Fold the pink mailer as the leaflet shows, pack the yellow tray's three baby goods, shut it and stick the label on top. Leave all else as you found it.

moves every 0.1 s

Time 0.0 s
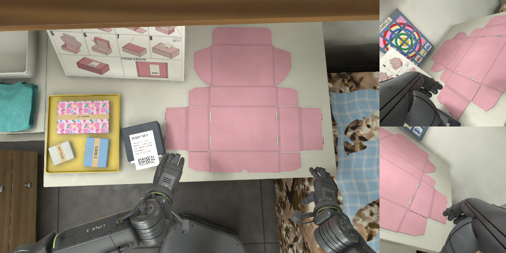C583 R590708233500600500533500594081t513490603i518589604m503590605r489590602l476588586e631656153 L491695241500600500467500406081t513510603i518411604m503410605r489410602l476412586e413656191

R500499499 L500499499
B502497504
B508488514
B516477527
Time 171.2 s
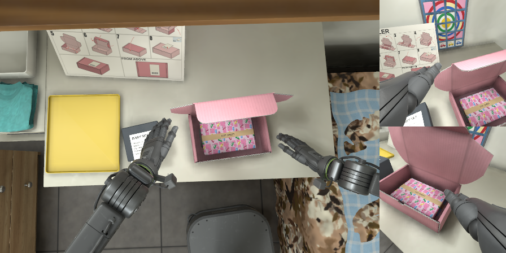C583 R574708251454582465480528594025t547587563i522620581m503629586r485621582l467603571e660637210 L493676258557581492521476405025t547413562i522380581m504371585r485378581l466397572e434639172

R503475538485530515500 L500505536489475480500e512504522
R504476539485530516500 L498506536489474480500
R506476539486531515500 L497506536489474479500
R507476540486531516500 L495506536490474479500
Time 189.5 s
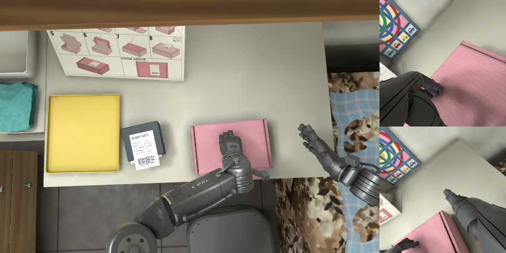C583 R573693261408538509532560574025t547587562i522621581m504628586r486622582l467604571e668662197 L535719259499598482497482402078t513506604i517414605m503418604r490414603l477415588e472645208

L498506501i501501499m500494503
L498505506i500499499
L497505513i500497498m500492502
L496506519i500495497m499489501
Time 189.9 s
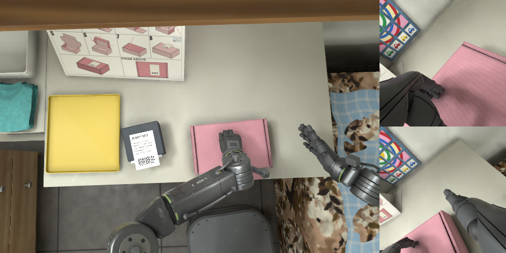C583 R573693261408538509532559574025t547587562i522621581m504628586r486622582l467604571e668662197 L535718260499598482497482402073t513506604i518419607m504423606r490414603l477415588e473646209

L496506523i500493496m499483500
L496503521i500492496m499479499
L497493514i501493496m499477498
L498481506501500500500i500499500m499475497e499488501
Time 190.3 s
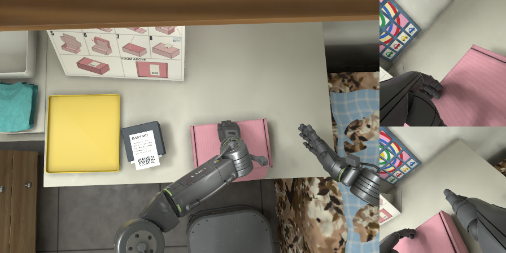C583 R573693261408538509532560574025t547587562i522621581m504628586r486622582l467604571e668662197 L533718268499598480497480402080t513506604i518411603m504417607r490414603l477415588e475647210

L500470496508500500500i500503502m499482496e492479497
L500462488515499500500i499505503m500504500
L500460484519499501500m500511501
L500461484520499501500i500502501m500512502
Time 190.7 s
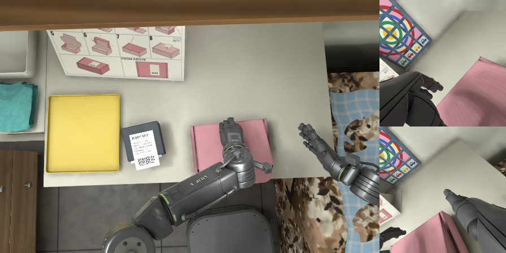C583 R573693261408538509532560574025t547587562i522621581m504628586r486622582l467604571e669662197 L534707266499600495498495400081t513506604i517414605m503408605r490414603l477415588e471639208

L501463486520499501500
L501463486520498500500m500503500
L501463486520499500500e491484493
L501466487518499501500e496480495
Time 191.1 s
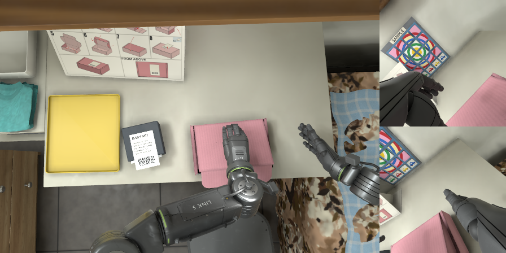C583 R573693261408538509532560574025t547587562i522621581m504628586r486622582l467604571e669662197 L534693262498598520499520402079t513506605i518415606m503415605r490414603l477415588e466634205

L500478491e499484497
R499500499
L499498499501500500500
hold
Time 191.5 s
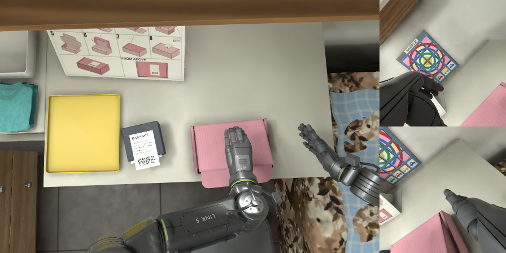C583 R573693261408538509532560574025t547587562i522621581m504628586r486622582l467604571e668662197 L534688260496596529499529404079t513506605i518415606m503415605r490414603l477415588e466629204

hold
hold
B498500500
B489501500
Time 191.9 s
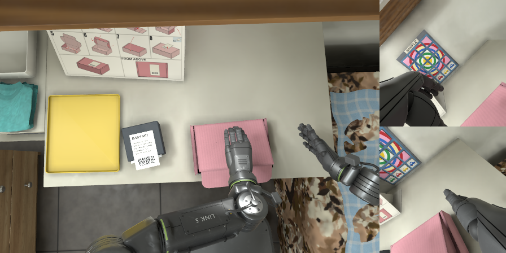C583 R573693261408538509532560574025t547587562i522621581m504628586r486622582l467604571e668662197 L534688260497596529499529404079t513506605i518415606m503415605r490414603l477415588e466630204

L500499498 B474503500
B459505500
B449506500
L499497494 B446506500
